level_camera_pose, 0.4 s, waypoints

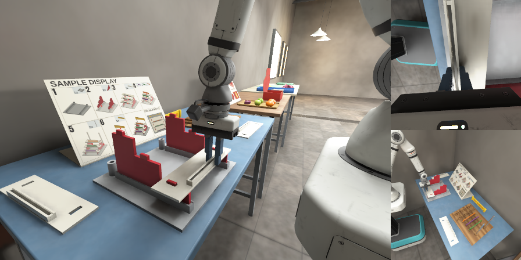R 50 227 427, 0 100 0, -85 0 52, 15. Base. Camera 1100, 0 32 95, 100 -1 0
R513557357500600500415500552015 B500500500

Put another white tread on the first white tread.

R513557357500600500415500552030
